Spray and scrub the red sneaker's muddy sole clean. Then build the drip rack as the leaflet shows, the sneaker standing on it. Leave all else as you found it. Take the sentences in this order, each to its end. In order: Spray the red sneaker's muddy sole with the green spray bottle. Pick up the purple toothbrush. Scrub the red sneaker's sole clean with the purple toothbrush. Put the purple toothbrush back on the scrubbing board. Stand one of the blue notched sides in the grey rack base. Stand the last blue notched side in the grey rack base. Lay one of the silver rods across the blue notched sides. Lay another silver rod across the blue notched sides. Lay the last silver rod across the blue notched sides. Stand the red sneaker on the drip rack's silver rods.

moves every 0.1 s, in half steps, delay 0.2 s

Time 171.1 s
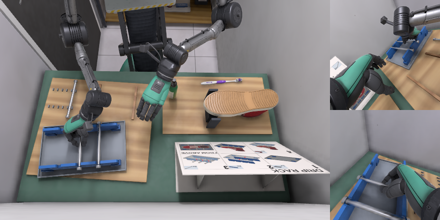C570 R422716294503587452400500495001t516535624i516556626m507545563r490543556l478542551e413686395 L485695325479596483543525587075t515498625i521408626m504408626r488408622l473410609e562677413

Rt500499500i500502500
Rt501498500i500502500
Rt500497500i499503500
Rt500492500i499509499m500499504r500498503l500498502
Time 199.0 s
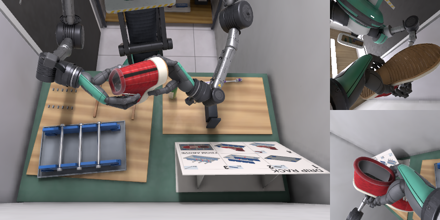C570 R476646322592509538534533412069t515504624i521588625m504589625r488590622l473583611e410685393 L488653330412470464529526408066t516494625i521413626m504414626r488414621l473412610e566665401

Rt500504500i500495500m500495500r500495500
Rt500504500i500499500m500495500r500495500
Rt500504500m500495500r500501500
Rt500506500i500497500m500499500r500499500
Rt501520498i500489499m500496499r500498500l500501500
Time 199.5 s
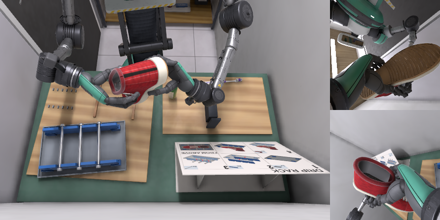C570 R476646322592509538534533412060t515508624i521584625m504583626r488586622l473588609e410685393 L488653330412470464529526408065t516494625i521413626m504414626r488414621l473412610e566665401

Rt502533494i500482498m500491498r500495500
Rt503535493i500480498m500489498r500494500
Rt503536492i500478497m500487498
Rr500494499l500499500
hold
Rt502536491r500494499
Rl500499500
L499498502t499483499i500509500m500505500r500503500
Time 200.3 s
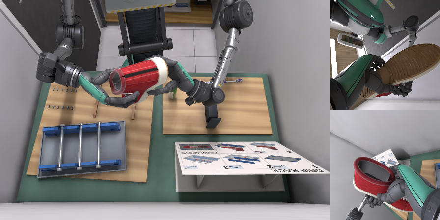C570 R476646322592509538534533412055t515512624i521582625m504582625r487584621l473587609e410685393 L488653330412470463529526408064t516493625i521413626m504414626r488414621l473412610e566665401

Lt500501500i500500501m500500501r500499500l500499500
Rl500499500 Li500499500m500499500
Lt499501500i500498500m500498500r500498500l500498499
Lt499501500i500498500m500498500r500498500l500498499
R499498502 Lt499501500i500497500m500497500r500497500l500497499
Lt498508500i500492500m500491500r500490500l500493498
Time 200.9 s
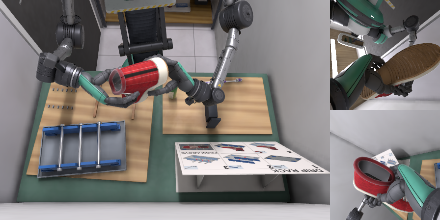C570 R476647322592509538534533412056t515511624i521582625m504582626r487584621l473586609e410685393 L488653330412469464529526408070t517496625i521410626m504412626r488413622l473411609e566665401

Lt498513499i500490500m500487499r500488500l499489496
Lt499511499r500490500
Lt500505499i500496499r500494500
Lr500497500
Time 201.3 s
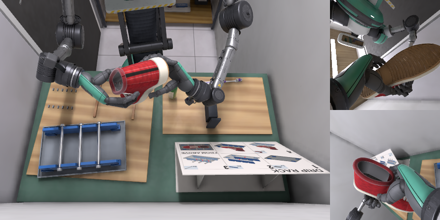C570 R476647322592509538534533412056t514511624i521582625m504582626r487585621l473586609e410685393 L488653330412469463529526408093t515508624i521400626m504400626r488401622l472401605e566665401

hold
hold
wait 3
L505502504
L513504506
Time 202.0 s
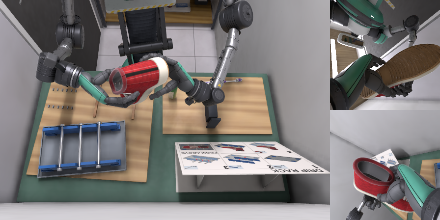C570 R476647322592509538534533412056t514511624i521582625m504582626r487585621l473586609e410685393 L488653330412469464529526408092t515508624i521403627m504399625r488398622l472399604e566665401

R498500501499500502500 L523506508
R492502498497500503500 L528508512501500498500
R481508493492500508500 L526510511504500495500
R466516487484502512500 L519508507505498491500
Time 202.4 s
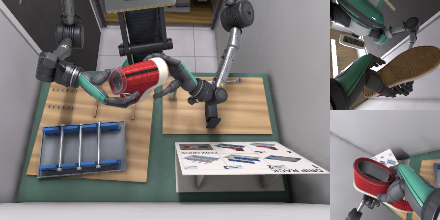C570 R476647322592511538533532411056t514511624i521582625m504582626r487585621l473586609e409685393 L493654332412470463529526408092t515508624i521403627m504399625r488398622l472399604e568665403

R453524481479502517500 L504504501508496488500
R442530478475502522500 L487498494508496486500
R436534476472502526500 L478496490509496484500
R435536474470502527500 L475494487509496482500
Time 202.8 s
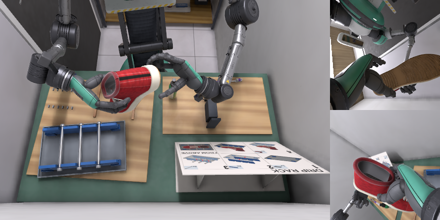C570 R467653318590527535529523407056t514511624i521582625m504582626r487585621l473586609e403683393 L494656332411479460534528410092t515508624i521403627m504398625r488398622l472399604e572663405

R436536474468502527500 L476494487509496482500
R436534474468502525500t504537491i499479496r501494500l500499500 L476494487509496482500
R438536477470502525500 L476494487511494484500
R436534476470502527500 L476496489511494484500
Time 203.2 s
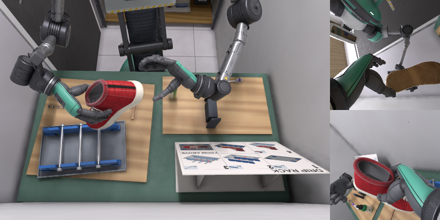C570 R453662312583550525525507403056t515511624i521582625m504582626r487585621l473586609e395682395 L488655329410494457540529413092t515508624i521403627m504398625r488398622l472399604e573660403

R438536477470502527500 L476494489509494482500
R440534476470504525500 L476494489509494482500
R446536477476504527500 L474492491512494480500
R459532476481506530500 L472494495512494478500
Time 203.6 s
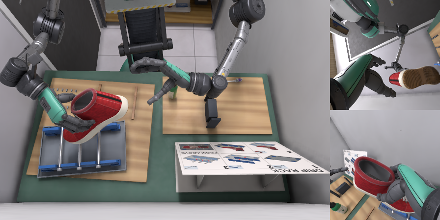C570 R439671306572569510523490403056t516511625i520582625m504582626r487584622l473585609e390680398 L483655326412508453547530417092t515508624i521403627m504398625r488398622l472399604e573656400

R473530476489508532500 L473492501513494475500
R488528476497510534500 L471492509516492473500
R496524476503514536500 L468492512517492469500
R502524476507516537500t501537491i500479497m501488497l500499500 L467492514517492469500
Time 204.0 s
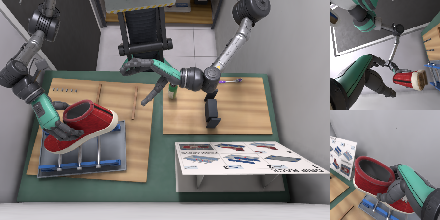C570 R432678301554584501521487403056t516511625i520582625m504582626r487584622l473585609e386678398 L477654326418529451556529422092t515508624i521403627m504398625r488398622l472399604e575650397

R504522476507514535500 L470492512517492469500
R504520476506512531500 L472492511516492473500
R505516483505510526500 L477494510512492478500
R503510488503508519500 L483496508509494484500
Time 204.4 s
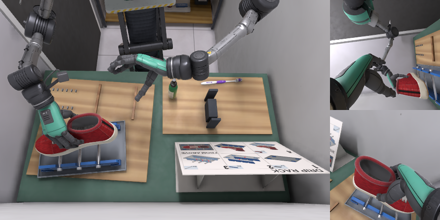C570 R432684296532595501513497401056t516511625i520582625m504582626r488584622l473584609e386675391 L471654328429552451566524429092t515508624i521403627m504398625r488398622l472399604e576639393

R502504494501506511500 L490496506507498489500
R501498498501502504500t500537491l500499500
R500496500499500502500 L499498502500500500500
hold
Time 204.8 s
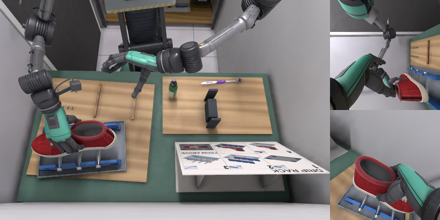C570 R432687294523597502509500400056t516511625i520582625m504582626r488584622l473584609e387673388 L468654329435560453570522432092t515508624i521403627m504398625r488398622l472399604e575634391

hold
hold
hold
R501494502 L499498502
hold
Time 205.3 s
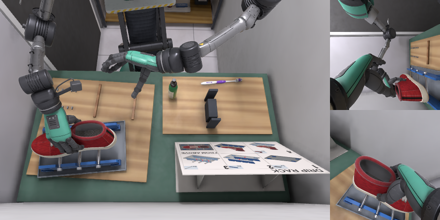C570 R432687294523597502509500400056t516511625i520582625m504582626r488584622l473583609e387673388 L468654329435559452570522432092t515508624i521403627m504398625r488398622l472399604e575634391

R501494502t499537491l500499500
hold
L499498502
hold
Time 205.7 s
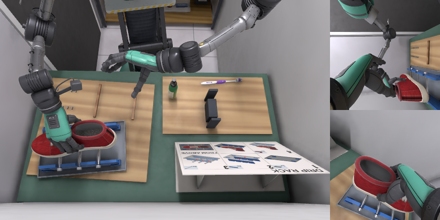C570 R432686294523597502509500400056t515511624i520582625m504582626r488584622l473582609e387673388 L468654329435559452570522432092t515508624i521403627m504398625r488398622l472399604e575634391

R499502502
R499506502501500502500
R499516504501500504500
R499520504500500506500
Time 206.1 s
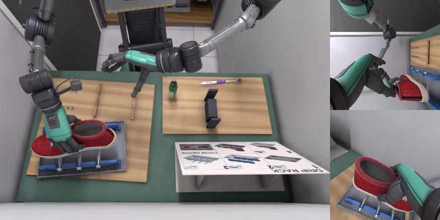C570 R432687294522597502509500400056t514511624i520582625m504582626r488584622l473582609e387674389 L468654329435559452570522432092t515508624i521403627m504398625r488398622l472399604e575634391

R500526506
R501524504501500504500
R499524504
R499520502
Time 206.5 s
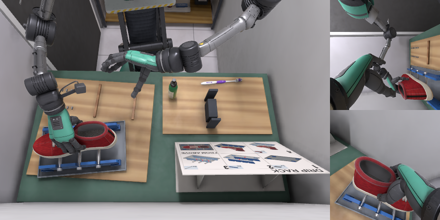C570 R432693295519598503509501400056t514511624i520582625m504582626r488584622l473582609e387675390 L468654329435559452570522432092t515508624i521403627m504398625r488398622l472399604e575634391

R500518500499500502500
R500514500
R499510502
R499506502t502537491m500488497l499499500
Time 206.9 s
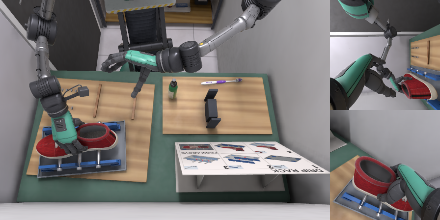C570 R432697295519598503509501400056t514511624i520582625m504582626r488584622l473582609e387676391 L468654329435559452570522432092t515508624i521403627m504398625r488398622l472399604e575634391

hold
hold
hold
hold
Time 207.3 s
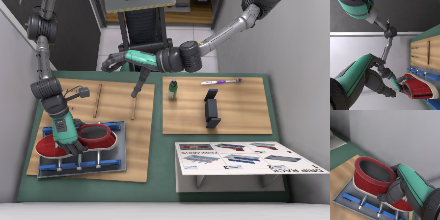C570 R432698295518598503509501400056t514511624i520582625m504582626r488584622l472581609e387676392 L468654329435559452570522432092t515508624i521403627m504398625r488398622l472399604e575634391

hold
R500504500
hold
hold
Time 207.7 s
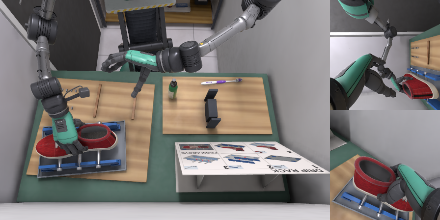C570 R432698295518598503509501400056t515511624i520582625m504582625r488584622l472581609e387676392 L468654329435559452570522432092t515508624i521403627m504398625r488398622l472399604e575634391

hold
hold
Rt501528495i500484498m500491498r500496500l500499500
Rt500510500i500495500m500497500r500499500
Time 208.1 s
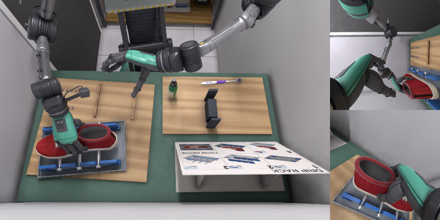C570 R432698295518598503509501400058t515509625i521583625m504582626r487585622l472581609e387676392 L468654330435559452570522432092t515508624i521403627m504398625r488398622l472399604e575634391

Rt500499500i500501500m500501500r500501500l500501500
R499504502t500499500i500501500m500501500r500501500l500502500
Rt500499500i500502500m500502500r500502500l500503500
Rt500499500i500502500m500502500r500503500l500503500
Rt500495500i500505500m500505500r500506500l500506500
Rt500491499i500511500m500511499r500511499l500509499
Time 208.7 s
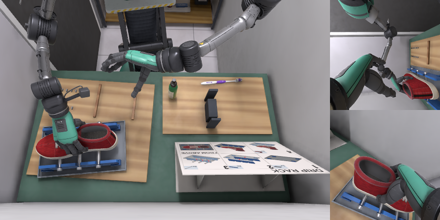C570 R432698295518598503509501400064t515506624i521586625m504585626r487588622l472584609e387676392 L468654330435559452570522432092t515508624i521403627m504398625r488398622l472399604e575634391

Rt500486499i500516500m500518499r500513499l500512496
Rt500486499i500516499m500518500r500512500l500513494
Rt500489499l500511495
Rm500504500r500505500
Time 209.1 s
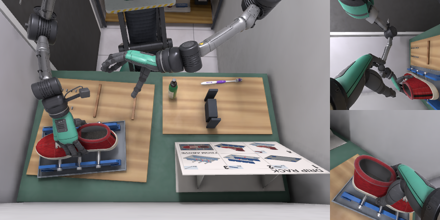C570 R432699295518598503509501400094t515493624i521603625m504602625r487601621l473594607e387676392 L468654329435559452570522432092t515508624i521403627m504398625r488398622l472399604e575634391

Rr500503500l499506497
hold
Rl500502499
hold
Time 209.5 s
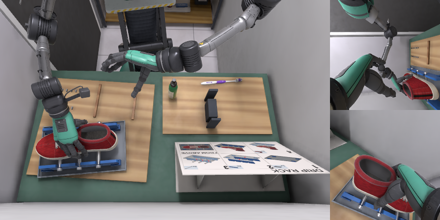C570 R432699295518598503509501400096t515488623i521604625m504606625r487607622l472604603e387676392 L468654329435559452570522432092t515508624i521403627m504398625r488398622l472399604e575634391

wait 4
R500498500
R498490499
R496478499
R492460500
R490446499
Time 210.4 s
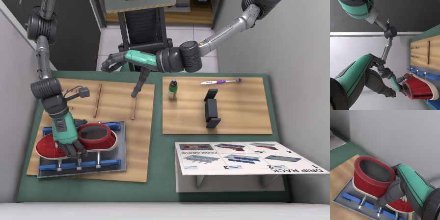C570 R431696295518598503509501400096t515488623i521604625m504606625r487607622l472604602e387675391 L468654329435559452570522432092t515508624i521403627m504398625r488398622l472399604e575634391

R486430498
R486422498
R486422498
R488434499
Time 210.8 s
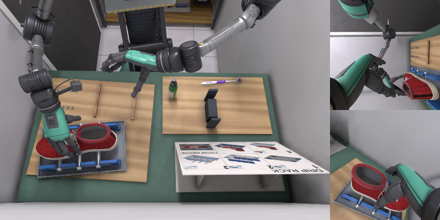C570 R429681294518598503509501400096t515488623i521604625m504606625r487607622l472604602e385672387 L468654329435559452570522432092t515508624i521403627m504398625r488398622l472399604e575634391

R490452499
R494468500
R498484499
R500494500
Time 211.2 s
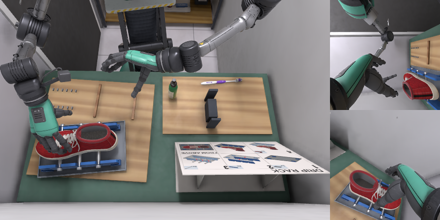C570 R427672294518598503509501400096t515488623i521604625m504606625r487607622l472604602e385668383 L468654329435559452570522432092t515508624i521403627m504398625r488398622l472399604e575634391

hold
hold
hold
hold
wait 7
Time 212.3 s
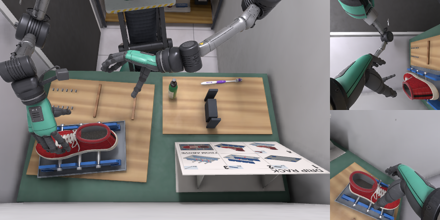C570 R427672294518598503509501400096t515488623i521604625m504606625r487607622l472604602e385668383 L468654329435559452570522432092t515508624i521403627m504398625r488398622l472399604e575634391

hold
hold
hold
hold
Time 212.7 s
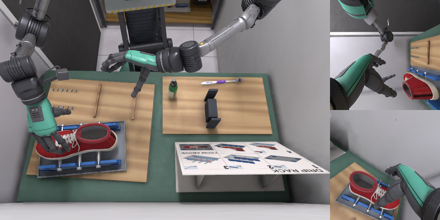C570 R427672294518598503509501400096t515488623i521604625m504606625r487607622l472604602e385668383 L468654329435559452570522432092t515508624i521403627m504398625r488398622l472399604e575634391

hold
hold
hold
hold
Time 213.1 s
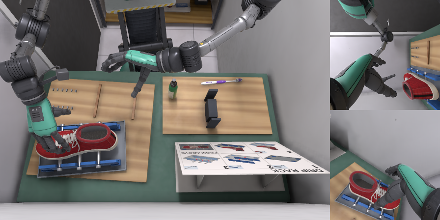C570 R427672294518598503509501400096t515488623i521604625m504606625r487607622l472604602e385668383 L468654329435559452570522432092t515508624i521403627m504398625r488398622l472399604e575634391

done
